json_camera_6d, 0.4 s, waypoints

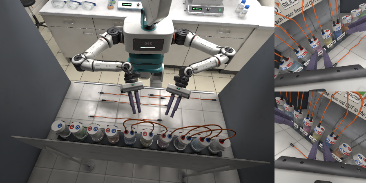R -2 113 817, 21 98 -3, -89 17 -41, 21. L 184 130 811, -36 93 0, -81 -32 49, 21. Base. Camera 907, 1 -55 -83
{"right": {"position": [-0.002, 0.113, 0.817], "rotation": [0.399, -0.115, -0.910, -0.893, 0.175, -0.414], "gripper": 0.021}, "left": {"position": [0.184, 0.130, 0.811], "rotation": [-0.451, -0.180, -0.874, -0.815, -0.318, 0.485], "gripper": 0.021}, "base": [0.000, 0.000, 0.000]}

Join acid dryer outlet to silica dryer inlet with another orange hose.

{"right": {"position": [0.045, 0.068, 0.864], "rotation": [0.692, 0.081, -0.717, -0.689, 0.370, -0.624], "gripper": 0.021}, "left": {"position": [0.272, 0.087, 0.854], "rotation": [-0.755, -0.029, -0.655, -0.566, -0.474, 0.674], "gripper": 0.021}, "base": [0.000, 0.000, 0.000]}
